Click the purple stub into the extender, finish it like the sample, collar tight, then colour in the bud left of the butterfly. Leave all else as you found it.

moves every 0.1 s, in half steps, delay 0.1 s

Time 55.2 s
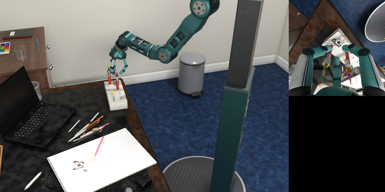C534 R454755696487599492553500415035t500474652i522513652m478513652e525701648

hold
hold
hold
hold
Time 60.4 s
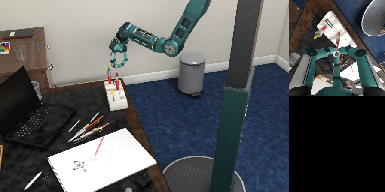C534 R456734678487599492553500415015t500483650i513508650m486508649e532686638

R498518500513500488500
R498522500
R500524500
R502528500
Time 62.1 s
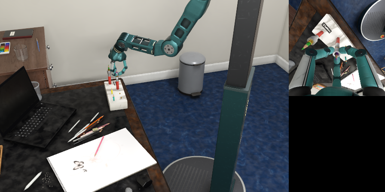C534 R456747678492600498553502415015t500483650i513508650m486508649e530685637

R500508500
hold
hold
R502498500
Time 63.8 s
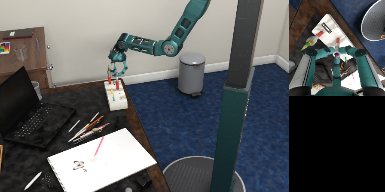C534 R456748678492600498553503415015t500484650i513508649m486508649e530685637

R500494500
R500494500
hold
hold
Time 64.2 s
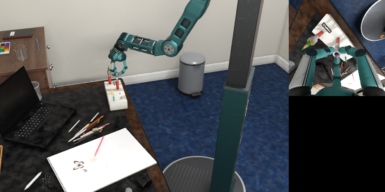C534 R456747678492600498553502415015t500484650i513508650m486508649e530686637

R500502500
R500506500
R500508500
hold
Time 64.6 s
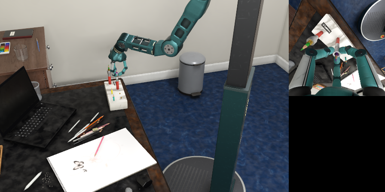C534 R456748678492600498553502415015t500484650i513508650m486508649e530686637

hold
R500498500
R500494500
R500494500
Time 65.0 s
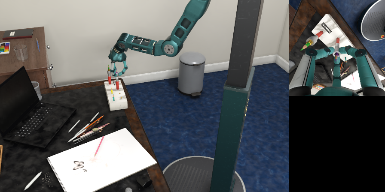C534 R456747678492600498553502415015t500484650i513508650m486508649e530685637

hold
R500500500
R500502500m521489487
R500506500
R500508500
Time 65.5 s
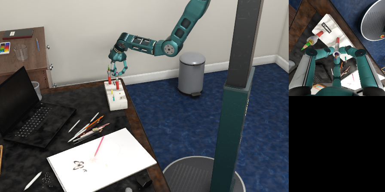C534 R456747678492600498553502415015t500484650i513508650m486508649e530686637

hold
hold
R500498500
R500494500
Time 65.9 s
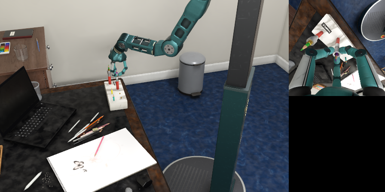C534 R456748678492600498553503415015t500484650i513508650m486508649e530685637

R500494500
hold
R500500500
R500504500
R500506500
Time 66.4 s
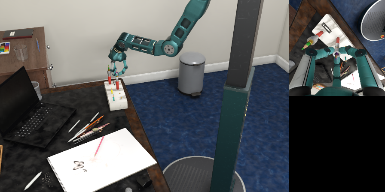C534 R456747678492600498553502415015t500484650i513508650m486508649e530686637

R500506500
R500504500
hold
hold
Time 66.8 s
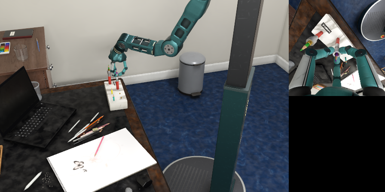C534 R456748678492600498553502415015t500484650i513508650m486508649e530686637

R500496500
R500492500
R500492502
hold
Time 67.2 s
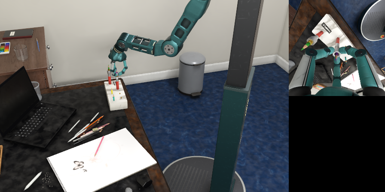C534 R456747678492600498553502415015t500484650i513508650m486508649e530686637

R500500500
R498504500
R498508500
R500506500
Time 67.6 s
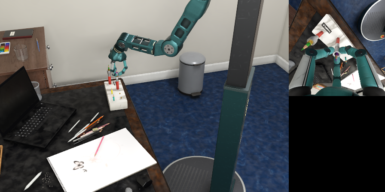C534 R456747678492600498553502415015t500484650i513508650m486508649e530685637

R500504500
hold
hold
hold
hold
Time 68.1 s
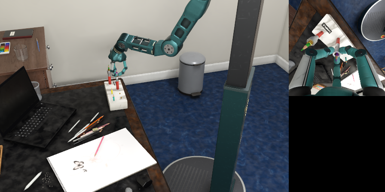C534 R456748678492600498553503415015t500484650i513508649m486508649e530685637

R502504500
hold
R500502498
R500502498
hold
R500498500
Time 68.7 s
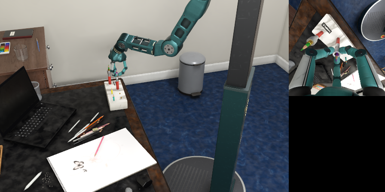C534 R456748678492600498553503415015t500484650i513508649m486508649e530685637

R498500500
R496500501
R497496504i478488485m521489487
R502500502i478488485m521489487
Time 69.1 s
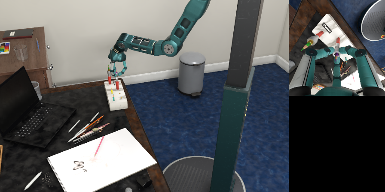C534 R456748678492600498553502415015t500484650i513508650m486508649e530685637

Ri478488485m521489487
R502504500i478488485m521489487
R500506500i478488485m521489487
R500506500i478488485m521489487
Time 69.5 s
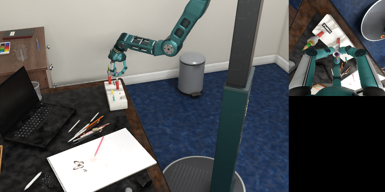C534 R456748678492600498553502415015t500484650i513508649m486508649e530685637

Ri478488485m521489487
R500506500m521489487
Rm521489487
Rm521489487
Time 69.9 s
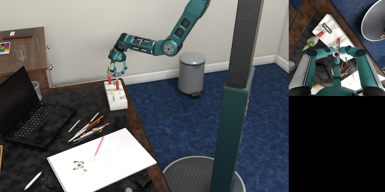C534 R456748678492600498553503415015t500484650i513508649m486508649e530685637

Rm521489487
Ri478488486m521489487
Ri478488486m521489487
Ri478488486m521489487
R502506498i478488486m521489487
Ri478488486m521489487
R502504498i478488486m521489487
R504502499i478488486m521489487
R504502499i478488486m521489487
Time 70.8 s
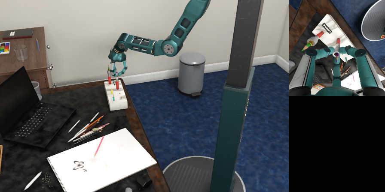C534 R456748678492600498553503415015t500484650i513508649m486508649e530685637

R504500499m521489487
R502500498i478488485m521489487
R500500498i478488485m521489487
R496498497i478488485m521489487
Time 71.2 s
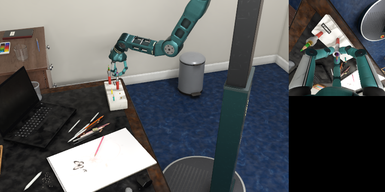C534 R457748678492600498553502415015t500484650i513508650m486508649e531686637

Ri478488485m521489487
R498502500i478488485m521489487
R500504500i478488485m521489487
R500504500i478488485m521489487
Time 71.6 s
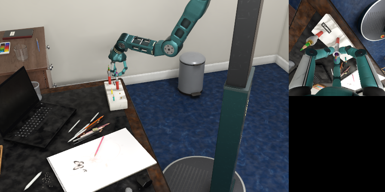C534 R456748678492600498553502415015t500484650i513508650m486508649e530686637

R500506498i478488485m521489487
R502506500i478488485m521489487
R502504500i478488485m521489487
R498500498i478488485m521489487
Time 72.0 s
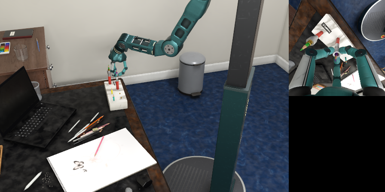C534 R456748678492600498553503415015t500484650i513508649m486508649e530686637

Ri478488485m521490487
Ri478488485m521490487
R498500502i478488485m521490487
Ri478488485m521490487
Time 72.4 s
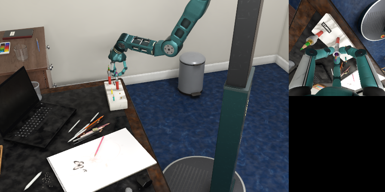C534 R456748677492600498553502415015t500484650i513508649m486508649e530686637

R498502502i477488485m521490487
Ri477488485m521490487
R500504500i477488485m522490487
Ri477488485m522490487
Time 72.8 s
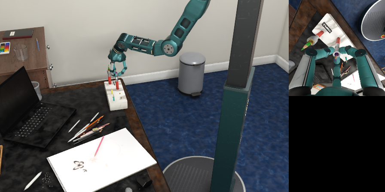C534 R456748678492600498553503415015t500484650i513508650m486508649e530685637

R502504498i477488485m522490487
Ri477488485m522490487
R500502500i477488485m522490487
R498500502i477488485m522490487
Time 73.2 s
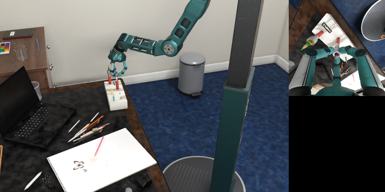C534 R456748678492600498553503415015t500484650i513508650m486508649e530685637

Ri477488485m522490487
R499500504i477488485m522490487
Ri477488485m522490487
Ri477488485m522490487
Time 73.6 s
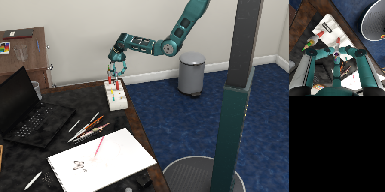C534 R456748678492600498553502415015t500484650i513508650m486508649e529685637

R500502500i477488485m522490487
R500504500i477488485m522490487
R500504500i477488485m522490487
R500506500i477489485m522490487
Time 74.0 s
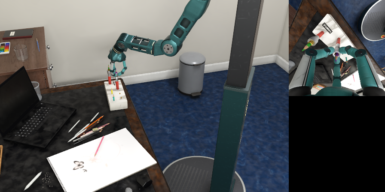C534 R456748678492600498553502415015t500484650i513508650m486508649e529685637

Ri477489485m522490487
R500508500i477489485m522490487
Ri477489485m522490487
R502506500i477489485m522490487
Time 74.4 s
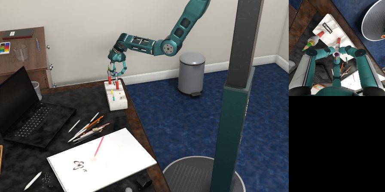C534 R455748678492600498553503415015t500484650i513508649m486508649e529685637

Ri477489485m522490487
R502504500498500500500i477489485m522490487
Ri477489485m522490487
R500506500i477489485m522490487
Ri477489485m522490487
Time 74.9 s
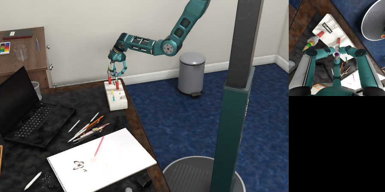C534 R456748678492600497553502415015t500484650i513508649m486508649e529685637

R502504498i477489486m522490487
R504502501i477489486m522490487
Ri477489485m522490487
R502500502i477489485m522490487
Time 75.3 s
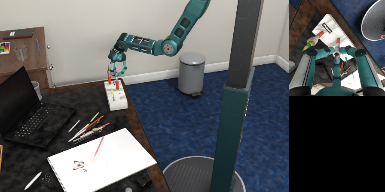C534 R456748678492600497553502415015t500484650i513508650m486508649e530685637

R504498501i477489485m522490487
R504500501i477489485m522490487
R502498500i477489485m522490487
Ri477489485m522490487
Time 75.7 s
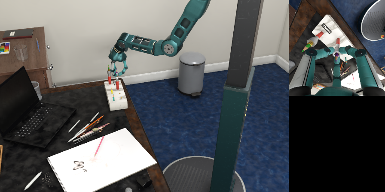C534 R456748679492600497553502415015t500484650i513508650m486508649e530685637

Ri477489485m522490487
R500502500i477489485m522490487
R500504500i477489485m522490487
R500506500i477489485m522490486
Ri477489485m522490486
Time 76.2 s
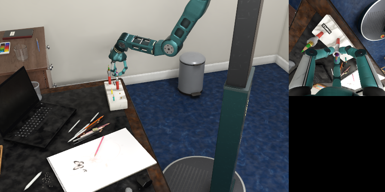C534 R457748679492600497553502415015t500484650i513508650m486508650e530685637

Ri477489485m522490487
R502504498i477489485m522490487
R503502496i477489485m522490487
R502502498i477489485m522490487
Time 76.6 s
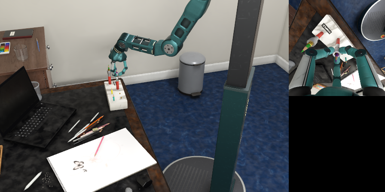C534 R457748679492600497553502415015t500484650i513508650m486508649e530685637

R502500498i477489485m522490487
R501498496i477489485m522490487
R498500498i477489485m522490486
R500504500i477489485m522490486
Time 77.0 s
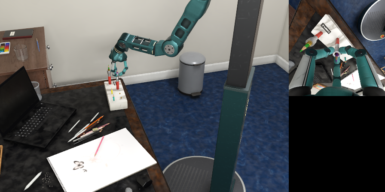C534 R457748678492600497553502415015t500484650i513508650m486508650e531686637

Ri477489485m522490486
R500506500i477489485m522490486
R500506500i477489485m522490487
R502502498i477489485m522490487
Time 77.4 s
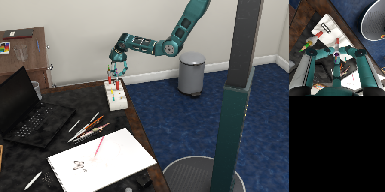C534 R457748678491600497553502415015t500484650i513508650m486508649e531686637

R500500498i477489485m522490487
R498502498i477489485m522490487
R498504500i477489485m522490487
Ri477489485m522490486
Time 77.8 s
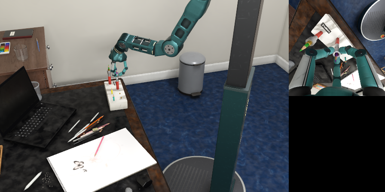C534 R457748678492600497553502415015t500484650i513508650m486508649e531686637

R500506500i477489485m522490486
R500506498i477489485m522490487
R501504496i477489485m522490487
R498502498i477489485m522490487
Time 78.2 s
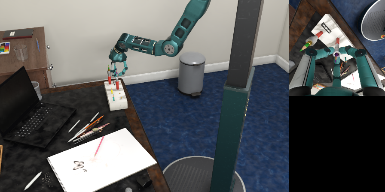C534 R457748678491600497553502415015t500484650i513508650m486508649e530686637

Ri477489485m522490487
R500504502i477489485m522490487
Ri477489485m522490487
R500506500i477489485m522490487
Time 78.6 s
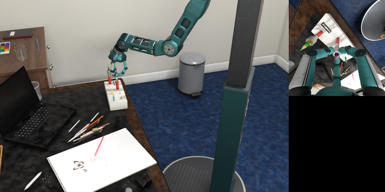C534 R456748678492600497553502415015t500484650i513508650m486508649e530686637

R500506498i477489485m522490487
R501502496i477489485m522490487
R499502494i477489485m522490487
R496502497i477489485m522490487
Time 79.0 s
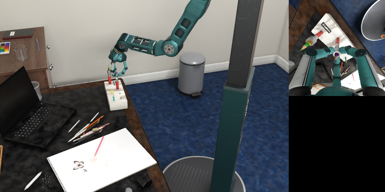C534 R456748678492600497553502415015t500484650i513508650m486508649e530686637

R496500499i477489485m522490487
Ri477489485m522490487
R498498502i477489485m522490486
Ri477489485m522490486
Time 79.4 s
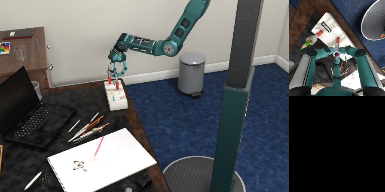C534 R456748677492600497553502415015t500484650i513508650m486508650e530685637

R498500502i477489485m522490486
R498502502i477489485m522490486
R498504500i477489485m522490486
R500504500i477489485m522490486
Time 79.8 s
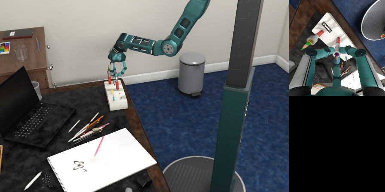C534 R455748678492600497553502415015t500484650i513508650m486508649e529685637

R500506500i477489485m522491486
R502506498i477489485m522491487
R504504499i477489485m522491487
R502502502i477489485m522491487
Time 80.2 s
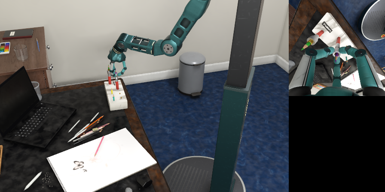C534 R455748678492600497553502415015t500484650i513508650m486508649e529685637

Ri477489485m522491487
R498500502i477489485m522491487
R499498504i477489485m522491487
R502500502i477489485m522491487
